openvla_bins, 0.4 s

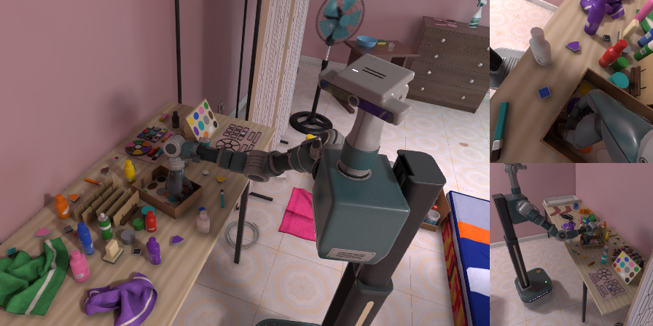R -223 130 1388, 34 54 77, -41 82 -40, 0, tips 16 27 125, 20 35 109, 6 44 74, -10 40 66, -22 39 59. Base. Camera 988, 9 -79 -61

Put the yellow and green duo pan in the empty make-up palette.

121 129 125 128 128 128 0 128 128 128 128 128 127 128 128 128 128 128 128 128 128 128 128 128 128
